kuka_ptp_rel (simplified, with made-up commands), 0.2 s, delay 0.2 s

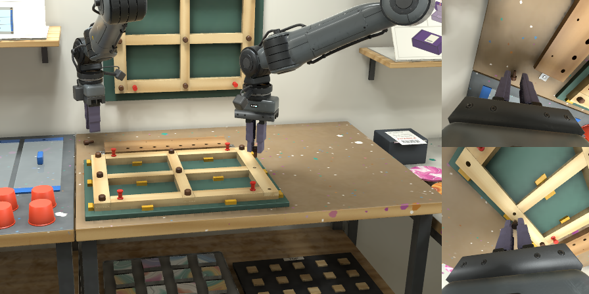R joints -23 17 -52 97 25 -68 60, 126 -68 82, 1 -1 -100, 50 87 0, 13. L joints 10 -3 13 58 12 -67 81, 440 308 53, 0 0 -100, -97 -25 0, 23. Torso joints 786. Base. Camera -1323 326 608, 92 -20 -33, -20 -98 2

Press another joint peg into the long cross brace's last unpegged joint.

R: PTP_REL {A1 -0.03, A2 -0.72, A3 0.61, A4 -1.74, A5 -0.82, A6 1.27, A7 0.21}
R: GRIP(0.4)
L: PTP_REL {A1 1.99, A2 0.43, A3 0.67, A4 -5.25, A5 -0.70, A6 3.24, A7 0.36}
